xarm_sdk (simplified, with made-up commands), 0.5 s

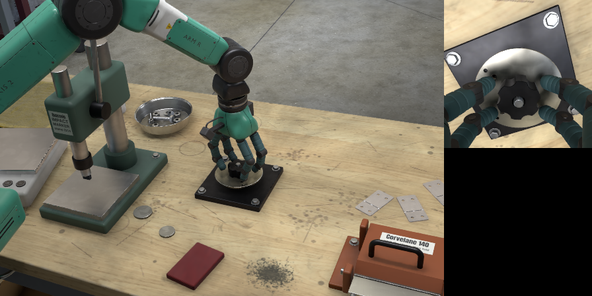R 435 -448 53, 0 0 -100, 49 87 0, 46, tips 18 -31 147, 18 31 147, -18 30 146, -18 -31 146. Camera -597 -738 818, 79 25 -55, 24 -97 -9
arm.set_servo_cartesian([434.7, -447.7, 53.3, 179.9, -0.1, 150.6])
arm.set_gripper_position(309)
arm.move_thumb(18.2, -30.8, 146.8)
arm.move_index(18.4, 31.1, 146.6)
arm.move_middle(-18.4, 30.5, 146.3)
arm.move_ring(-18.4, -30.8, 146.5)

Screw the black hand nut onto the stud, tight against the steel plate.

arm.set_servo_cartesian([434.6, -447.6, 53.5, 179.9, -0.1, 125.2])
arm.set_gripper_position(50)
arm.move_thumb(18.3, -3.6, 138.3)
arm.move_index(18.4, -4.0, 134.9)
arm.move_middle(-18.4, -3.8, 134.5)
arm.move_ring(-18.4, 3.7, 134.6)
